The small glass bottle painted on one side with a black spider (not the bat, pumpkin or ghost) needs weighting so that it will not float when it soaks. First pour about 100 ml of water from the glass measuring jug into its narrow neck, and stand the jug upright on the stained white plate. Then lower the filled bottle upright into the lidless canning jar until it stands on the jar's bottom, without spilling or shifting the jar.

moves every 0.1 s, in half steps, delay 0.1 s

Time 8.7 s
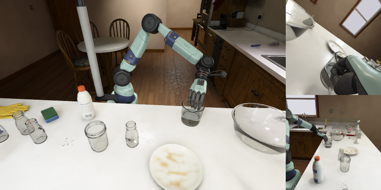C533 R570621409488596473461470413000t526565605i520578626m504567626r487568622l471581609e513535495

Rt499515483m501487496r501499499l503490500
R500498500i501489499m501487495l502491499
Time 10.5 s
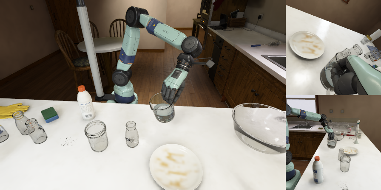C533 R532597389503600500426503433000t526566604i519578626m505566626r487568622l473575611e492525484

R439470464518514484500m499493498l497504498
R453476469518510484500m500488495
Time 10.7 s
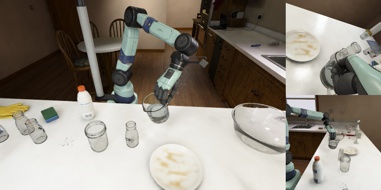C533 R526595386509599506422511438000t526567604i519578626m503568627r487569622l472579609e491524482

R465478477516506484500m501486494r501498499l499499499
R474484483514504486500t499513485r501496498l501495500
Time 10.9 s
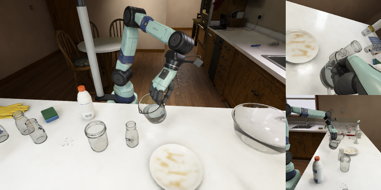C533 R522593383515598511421519441000t526567604i519578626m502568627r487569622l471580608e489524480

R484486488510500488500
R488490492508500492500
